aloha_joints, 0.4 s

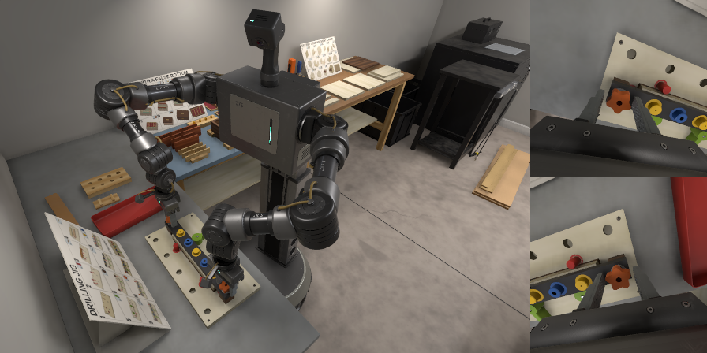R joints 101 15 -126 115 -56 -3 -159, 441 -144 87, 0 0 -100, -27 -96 0, 50. L joints 91 28 -109 100 -71 -3 157, 512 210 87, 1 0 -100, -9 -100 0, 50. Torso joints 787. Base. Camera 865 589 948, -63 -45 -63, -61 79 4
[1.589, 0.488, -1.907, 1.748, -1.241, -0.045, 2.736, 0.45, 1.761, 0.270, -2.198, 2.002, -0.971, -0.058, -2.782, 0.45, 0.787, 0.000, 0.000, 0.000]

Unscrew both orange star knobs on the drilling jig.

[1.631, 0.477, -1.974, 1.755, -1.186, -0.017, 2.251, 0.45, 1.739, 0.290, -2.153, 2.004, -1.018, -0.064, -2.302, 0.45, 0.786, 0.000, 0.000, 0.000]
